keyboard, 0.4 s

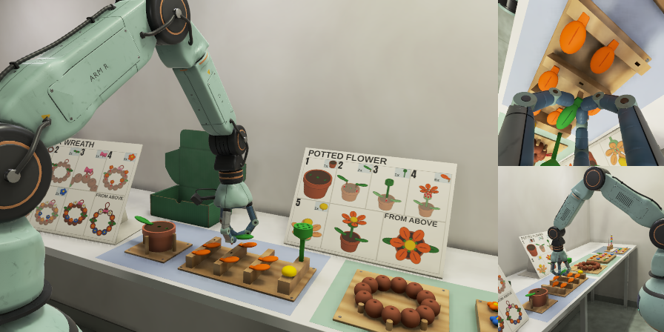R -19 392 938, 10 99 -3, 36 -1 93, 7, tips 0 -20 133, 6 4 132, -6 5 132. Base. Camera 457, 1 21 98, 100 -3 0

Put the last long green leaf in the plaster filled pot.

> a17 r19 w7 i2 l1 x7
